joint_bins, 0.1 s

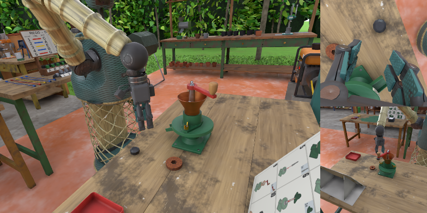R joints 145 29 13 100 -40 -53 -38, 755 -351 135, 1 1 -100, -84 54 0, 56. Torso joints 505. Base. Camera 1207 -730 453, -63 66 -41, 74 66 -8

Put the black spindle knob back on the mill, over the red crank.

125 133 127 131 120 131 114 127 128 128 128 128
